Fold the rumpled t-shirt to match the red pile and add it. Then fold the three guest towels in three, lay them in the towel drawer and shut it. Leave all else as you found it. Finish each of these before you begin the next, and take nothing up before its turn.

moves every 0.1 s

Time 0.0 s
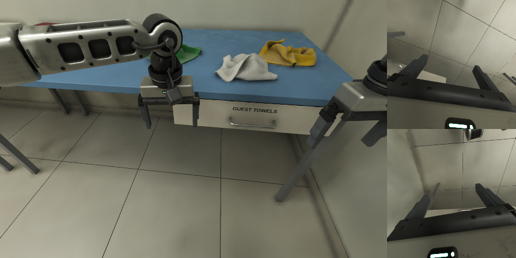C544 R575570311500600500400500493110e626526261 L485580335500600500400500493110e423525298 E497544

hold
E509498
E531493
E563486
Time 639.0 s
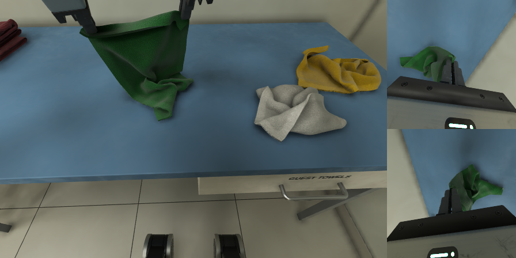C553 R493538360480584550530554421004e569505303 L446538344484584552471446579004e395509282 E500552

R482487492509509504500 L478487508511511500500e476505476
R483486492509508504500 L478486508510511500500
R482487491510508504500 L478486508510511501500
R482487491510509504500 L478487508510511501500
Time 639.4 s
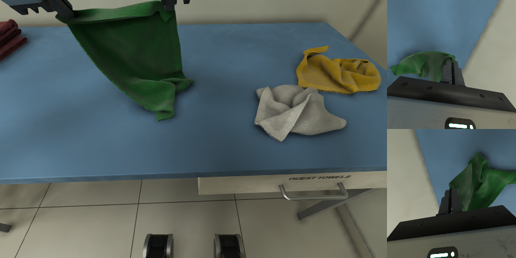C553 R485532356483574564516567427004e564499302 L436532347493575566485434573004e385512271 E500552

R482487491509508504500 L478487507510511500500
R483486491509508504500 L478487507510511500500
R484487492509508504500 L479487507510511500500
R490492495506505502500 L487492504507507500500
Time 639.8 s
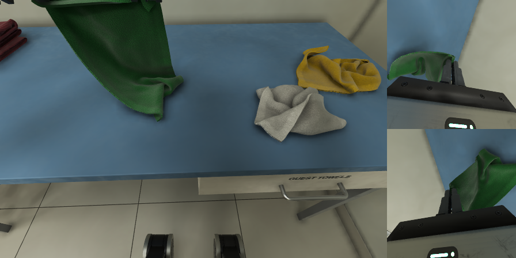C553 R478527353487564575504576435004e557495300 L427527350505564576496424565004e378517260 E500552

L496498501
hold
hold
hold
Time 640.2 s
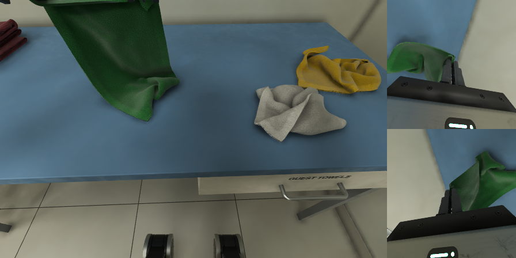C553 R478527352487564576504577436004e556495300 L427527350505564577497423564004e378518259 E500552

R500498500 L500498500
R500494500e500493499 L500494500e500492500
R500488500e500487499 L500489500e500486500
R500483500e500482500 L500483500e500482500
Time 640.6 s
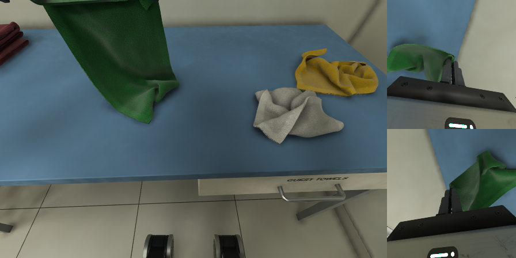C553 R478526352487564576504577436004e556495300 L427526350505564577497423564004e378518259 E500552

R500479500e500479500 L500479500e500479501
R500475500e500477499 L499475500e501477501
R500474500e500478499 L499474500e501478501
R500477500e500479499 L500477500e501479501
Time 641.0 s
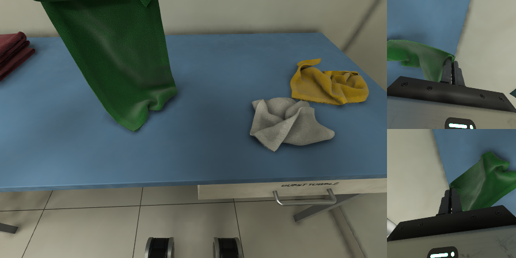C553 R478525353487564576504577436004e556495299 L427524350505564577497423564004e378518259 E500552

R500481500e501481500 L500481500e500480500
R500481500e501481500 L500481500e500481500
R501480500e501480500 L500480500e500480501
R501479500e501479500 L500480500e500479501
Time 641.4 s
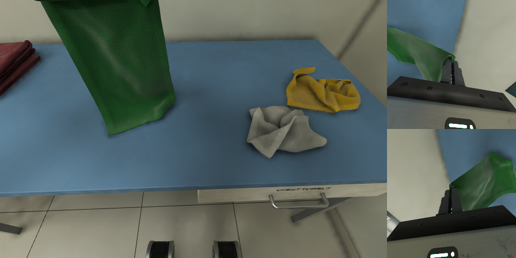C553 R478525352487564576504577436004e556495299 L427525350505564577497423564004e378518259 E500552

R500479500e500479500 L500479500e500479500
R500480500e500480500 L500479500e500479500
R500480500e500480500 L500480500e500480500
R500480500e500480500 L500480500e500480500
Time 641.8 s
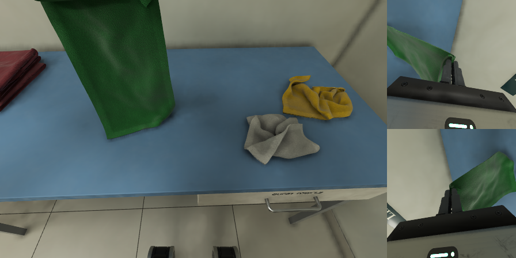C553 R478525352487564576504577436004e556495299 L427525350505564577497423564004e378518259 E500552

R500481500e500480500 L500481499e500480500
R500480500e500480500 L500480500e500480500
R500480500e500480500 L499480500e500480500
R500480500e500480500 L500480500e500480500
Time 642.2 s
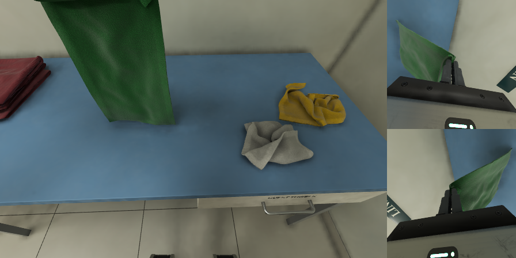C553 R478525352487564576504577436004e556495299 L427525350505564577497423564004e378518259 E500552

R500481500e500480500 L500482500e500480500
R500485500e501481501 L500485500e499481499
R500490500e501487501 L499490500e499486499
Re501494500
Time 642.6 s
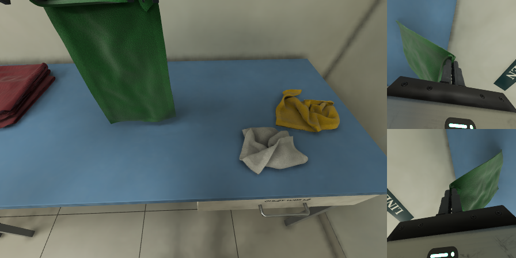C552 R478527352487564576504577436004e556495300 L427527350505564577497423564004e378518259 E500552

L500499500
hold
hold
hold
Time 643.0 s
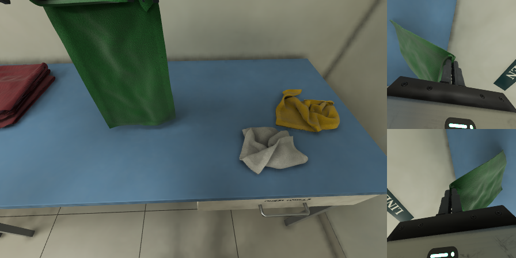C553 R478527352487564576504577436004e556494300 L427527350505564577497423564004e378518259 E500552

hold
hold
hold
hold
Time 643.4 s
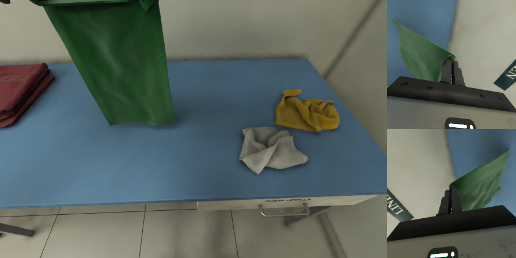C553 R478526352487564576504577436004e556494300 L427527350505564577497423564004e378517259 E500552

hold
hold
hold
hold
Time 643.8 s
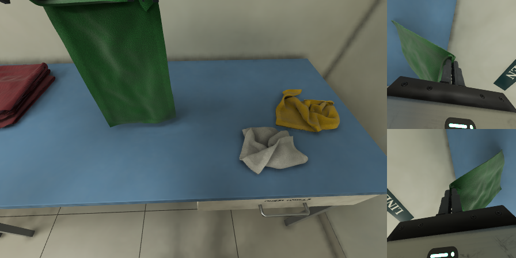C553 R478526352487564576504577436004e556494300 L427527350505564577497423564004e378517259 E500552

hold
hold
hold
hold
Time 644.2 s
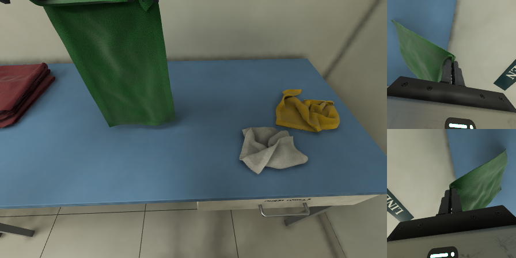C553 R478526352487564576504577436004e556494300 L427527350505564577497423564004e378517259 E500552

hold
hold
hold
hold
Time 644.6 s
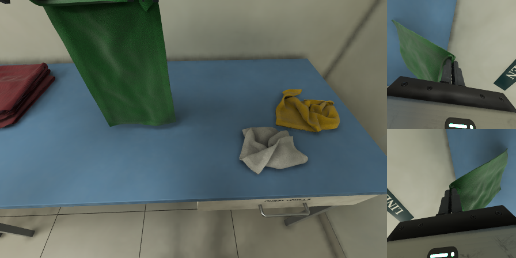C553 R478526352487564576504577436004e556494300 L427527350505564577497423564004e378517259 E500552

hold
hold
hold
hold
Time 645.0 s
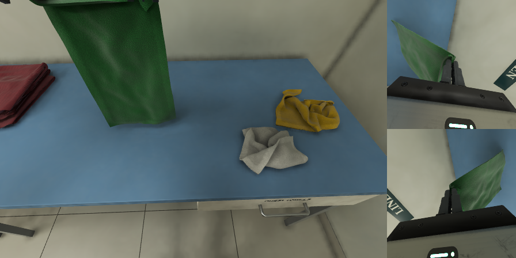C553 R478526352487564576504577436004e556494300 L427527350505564577497423564004e378517259 E500552

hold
R502504509500500501500 L501504509
R504509518 L502509518500501500500
R505511522500499502500 L504511522500502499500
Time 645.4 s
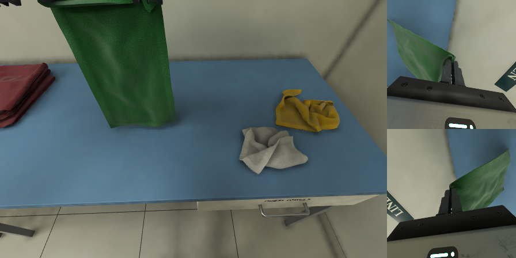C553 R478529357486564575503576435004e556496301 L427529355506564576497424564004e379518261 E500552

R505510522 L503511521
R504509521501499501500 L503510520500501499500
R504510521501499501500 L503510520
R505511521500499501500 L503510521501501499500
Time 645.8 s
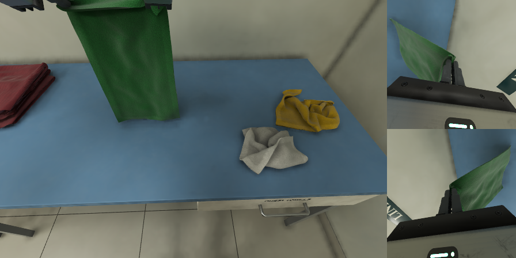C553 R480533366484564575503577436004e557501303 L429533363508564576497424565004e381518267 E500552

R504509519500499502500 L503509520501501499500
R502505511 L501505511
R501502502 L500502502
R501505492499500500500 L499505492499500500500
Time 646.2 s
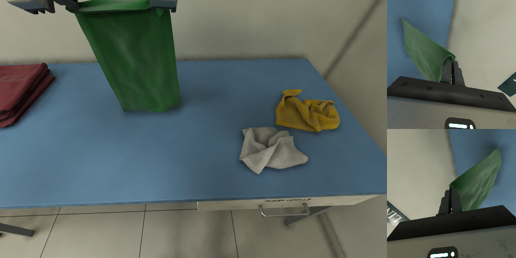C553 R481536371482564575502576436004e558504304 L429536368510564576496424564004e383519270 E500552

R501511486498500500500 L499511486497500500500
R501513484497500500500 L500513483497500500500
R501514483496500500500e504498499 L500514482496500501500
R500517478494500500500 L500518478494500500500
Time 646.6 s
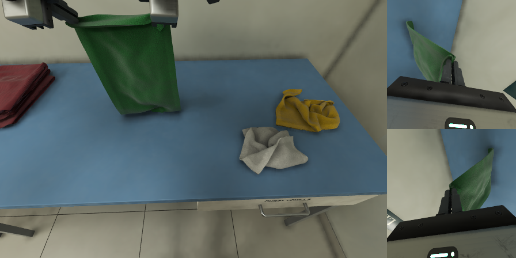C553 R481542363482568571503573432004e560504304 L430542360510568573496427569004e381521266 E500552

R501522474493500499500 L500522474493500500500
R501524472492500499500 L501524472492500500500
R501524472492501500500 L501524472491500500500e494502488
R501524473491501500500 L501524473491500500500e495502489
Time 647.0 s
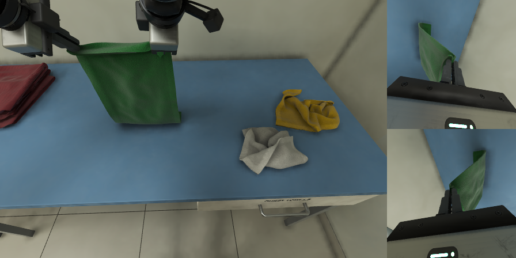C553 R482553351483576563503565424004e562507305 L430553348510576564496436577004e378523260 E500552

R501524474491500500500 L501524474492500500500e495503489
R501524475491500500500 L501524475491500500500
R501524475491500499500 L500524475491500500500
R501524475491500499500 L500524475491500500500
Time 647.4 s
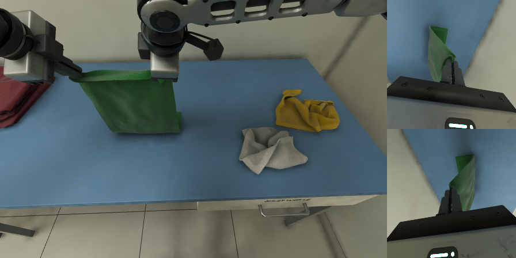C553 R482564340483583553504554416004e563510306 L431564337511584554495446584004e376525256 E500552

R500523475491500500500 L500524475491500500500
R501523475491500500500 L501524474491500500500
R501524474491500500500 L501524474491500500500
R501526473490500499500 L501525473489500499500
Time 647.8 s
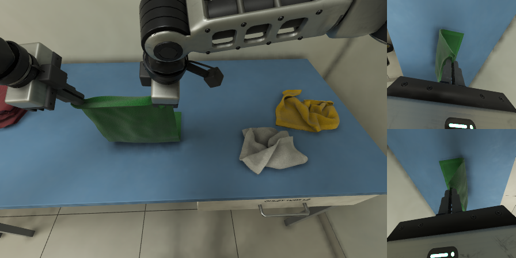C553 R483575328484590541504542409004e563516307 L431575325511590542495458591004e374527252 E500552

R501528471488500499500e499512502 L501528471487500499500
R501529470487500500500e500514502 L501529470487500500500
R501529470487500500500e500517502 L500529470487500500500
R501529470487500500500 L500529470487500500500
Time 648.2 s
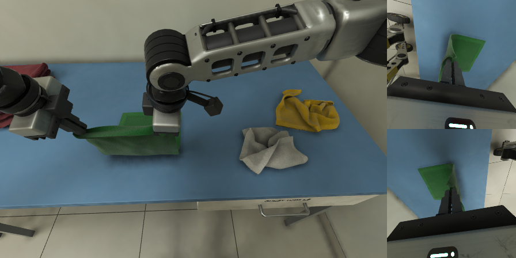C553 R483587315485596523504524403004e563522308 L432587312512596524494477597004e374529249 E500552

R500527473487500500500 L501526473488500500500
R500516483492500500500 L501516483492500500500
hold
hold
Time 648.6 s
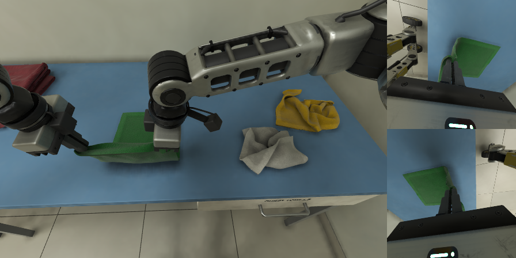C553 R484593309485598514504515401004e563527308 L432593306513598514494486599004e373530249 E500552

hold
hold
hold
R501500501499500499500
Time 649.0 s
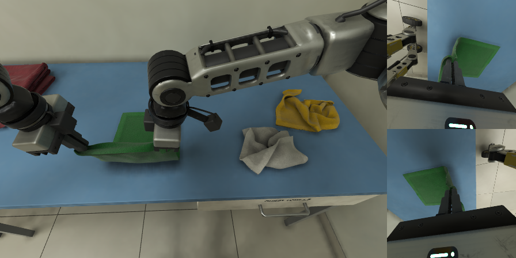C553 R484593309485598514504514401004e563527308 L432593306513598515494486599004e374530249 E500552

hold
hold
hold
hold
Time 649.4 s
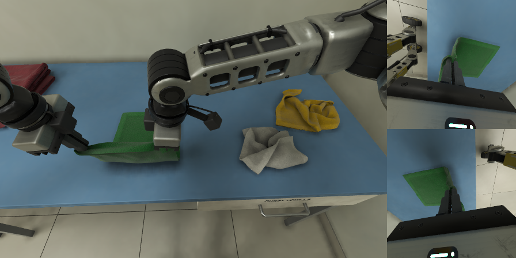C553 R484593309485598513504514401004e563527308 L432593306513598515495486599004e374530249 E500552

hold
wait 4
R500504489497500500500 L500505488497500500500
R501509477494500500500 L500510477494500499500
R501511473493500500500 L500511473493500499500
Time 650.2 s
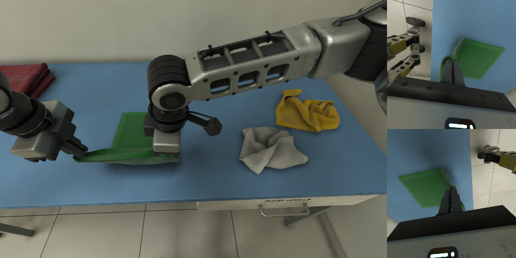C553 R484595304485599509504510401004e563529308 L433595301513599511494490599004e373531247 E500552

R501513475493499500500 L501512475492500500500
R501520487490499500500 L501520487489500500500
R500525500487500500500 L500526500487500500500e505503524
R500523510488501500500 L499523510488500500500e509502530
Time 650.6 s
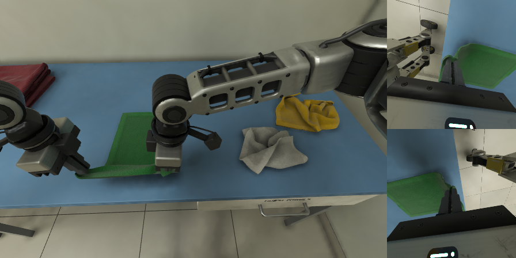C552 R484603298486599494505495400004e563536308 L433604295514599495494506600004e374532250 E500552

R500517515490500500500 L499516515491500500500
R500514517491500499500 L500514516491500500500
R499514517491500499500 L499514517491500500500
R499516519491500500500 L499516520490500500500
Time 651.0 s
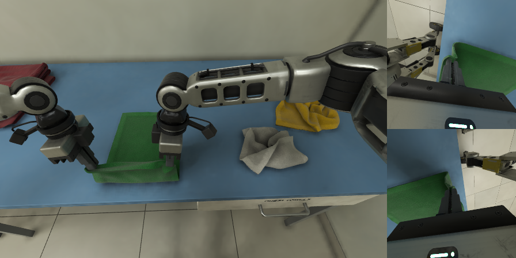C553 R484611305487597479505480402004e561543307 L433611302515597481494520598004e378534262 E500552

R500518522490500500500 L499518522489500500500
R500519523489500500500 L499519522489500500500
R499518521490500500500 L499518520490500499500
R499510513494500500500 L499510512
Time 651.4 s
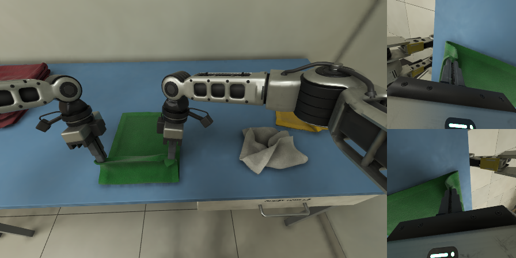C553 R483619315487592464505464407004e554550305 L432619312516592465495537593004e387539276 E500552

R500503504 L500503504
L500500500500500501500
L500500500
hold
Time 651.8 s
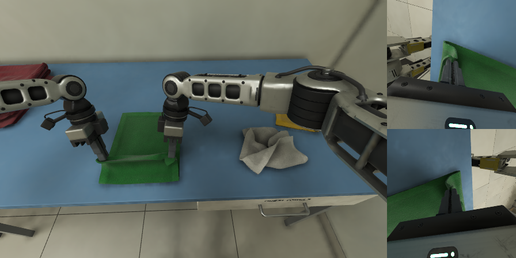C553 R483620316487592462505463407004e553551305 L432620313516592464495538592004e388540277 E500552

hold
R500504508500501501500 L499504508500499498500
R500509516500502503500 L499510516500499496500
R500512519499502504500e492505498 L499512518500499496500
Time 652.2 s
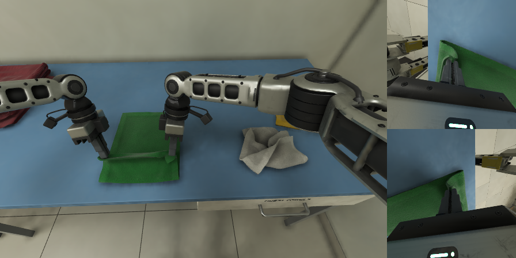C552 R483621318486592463505463407004e551552305 L432621316518592464495538593004e390542279 E500552

R500512518500501504500 L499511518500498496500
R499512516501501503500 L499512516501498497500
R499513515501501503500 L499514514501499498500
R500514514501501503500 L499514513501500498500
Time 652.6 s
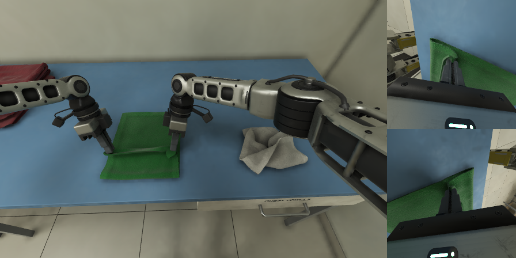C553 R483626326480591463505463407004e547555303 L431626323524591465495537593004e394546283 E500552

R500513512501501502500 L499513512501499498500
R500508507 L499508507
hold
L500500501
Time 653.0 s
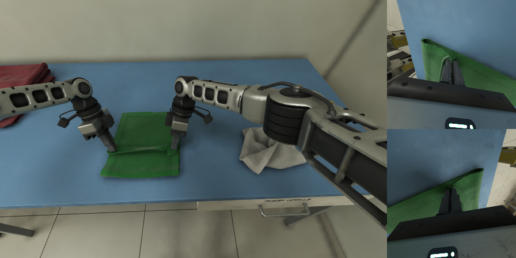C553 R483631330477590464505464407004e543557301 L431631327526590466495536593004e397548284 E500552

hold
hold
R500499501501500500510 L500499500501500500510
R500499502501500500512 L500499500501500500512
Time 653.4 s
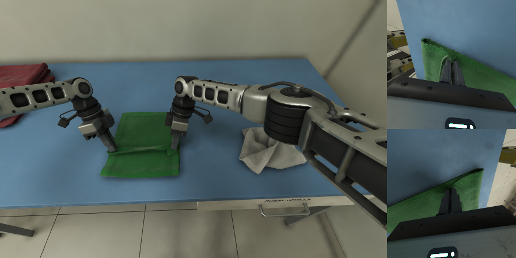C553 R483631330477591464505465407006e543557302 L431631327526591467495536593014e397548284 E500552

R500499501501500500500 L499499501501500500500
R499498501502500500500 L500498502502500500500
R500495506506500500500 L500495506506500501500e495491499
R500492510509500501500 L500492510509500501500
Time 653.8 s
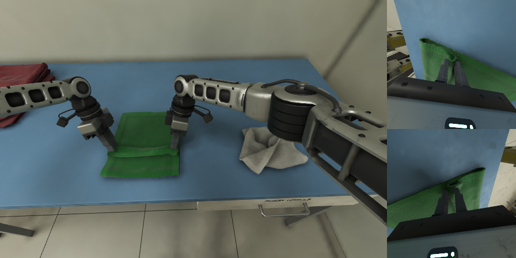C553 R483629332477592469505469405016e546556302 L431629329525592471494531595016e395546284 E500552

R500490511511500501500 L500490511511500500500
R499490512511500500506 L499490512511500500506
R499489516511500500500 L499489516511500500500
R500488520512500500506e505486505 L500488520512501500506
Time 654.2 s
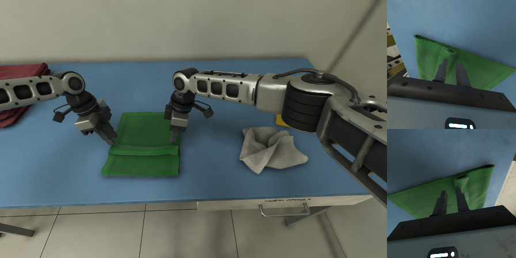C553 R482625338476596485505486401022e551552305 L431625335525596487494515599022e392543281 E500552

R500487521512500500500 L500487522512500501500
R499487521512500501506 L499487522512500501506
R500487522512500501500 L499487521512500500500
R500488521511501500500 L499488520511500500500
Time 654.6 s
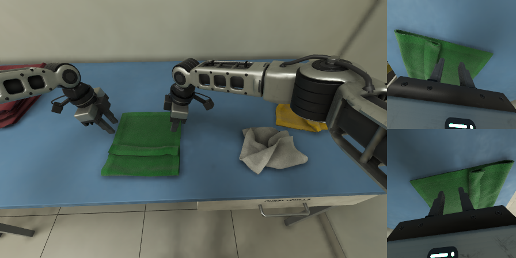C553 R482619347475597503505504400034e553546306 L430619344524597505495496600034e390540279 E500552

R499492512507500500500 L500493513507500500500
L500498504
R500500501 L500500500
hold
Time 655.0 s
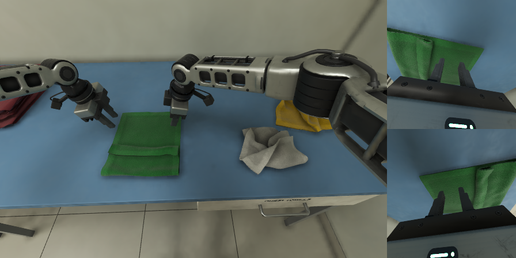C553 R482617350475596509505511401034e553545307 L430617347524597511495490599034e390540279 E500552

hold
hold
R500500499
L500501499
hold
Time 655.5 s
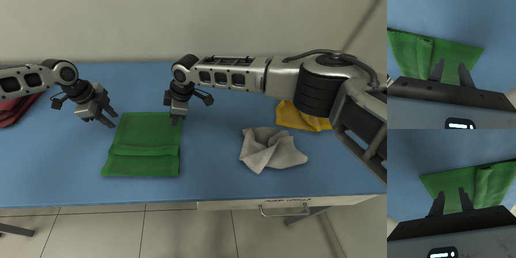C553 R482617350475596509505511401034e553545307 L430617347524597511495490599034e390540279 E500552

hold
hold
R494505487505501497509 L506505488505499504508
R489510474509502493517 L512509476509498509517
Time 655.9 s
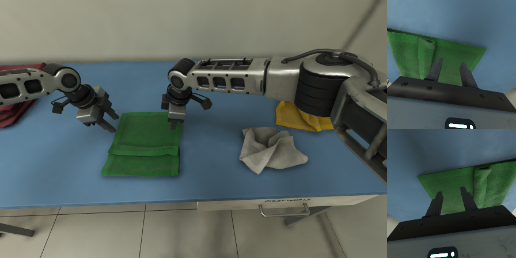C553 R480619346478597514505515401051e553545306 L432619343519597516494485599051e388540277 E500552

R487510469511502491500e488491501 L515509470510498509500
R487510471511502491509e481491500 L515509471510498509509
R487510471511502492500 L515511472510498509500
R488510472510502492500 L514510474510498508500
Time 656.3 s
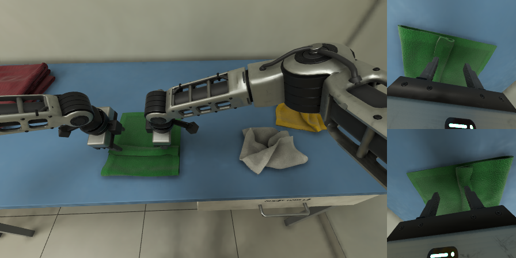C553 R475623333491595531505532405060e546542306 L439624331504595531495469595060e385540273 E500552

R493511481505502495500 L509511482506499505500
R498513490501501498500 L503512491
R500514495 L500513495
R500512497 L500512497e502503502
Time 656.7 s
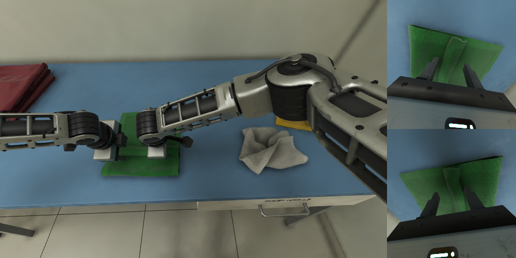C553 R473629328495594534505534406060e541545305 L441629326501594534495466594060e386544273 E500552

R500507507 L500507507e504500506
R500502518 L499502518e507500509
R499500522 L499501523e508500510
R499500522 L499500523e508499510
